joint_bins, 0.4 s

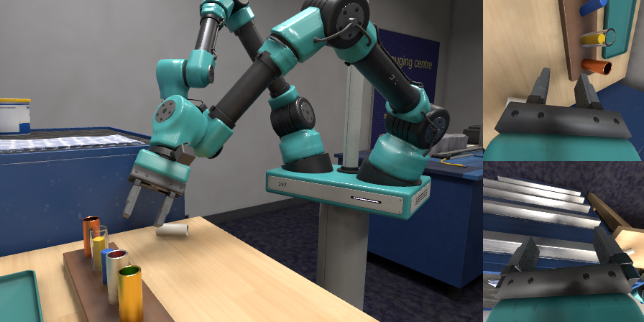R joints -1 21 125 -33 39 24, 500 -307 149, 0 0 -100, -8 100 0, 94. L joints -22 62 87 -84 36 -31, 791 -38 69, 55 14 -82, 74 -54 40, 44. Camera 1110 440 257, -76 -63 -17, -64 77 1

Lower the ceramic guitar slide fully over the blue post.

128 128 128 128 128 128 255 126 123 130 178 116 139 120
